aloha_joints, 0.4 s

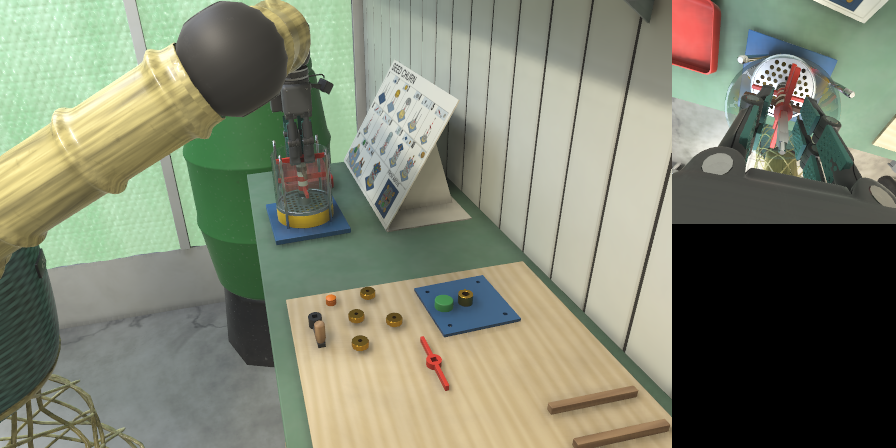R joints 118 14 75 93 -63 -82 78, 701 131 165, 0 0 -100, -10 -99 0, 35. Torso joints 528. Base. Camera 445 -900 555, 26 84 -47, 94 -33 -6
[2.060, 0.249, 1.304, 1.616, -1.101, -1.428, 1.370, 0.31, 0.528, 0.000, 0.000, 0.000]

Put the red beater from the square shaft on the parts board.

[2.060, 0.249, 1.305, 1.616, -1.100, -1.428, 1.370, 0.02, 0.527, 0.000, 0.000, 0.000]
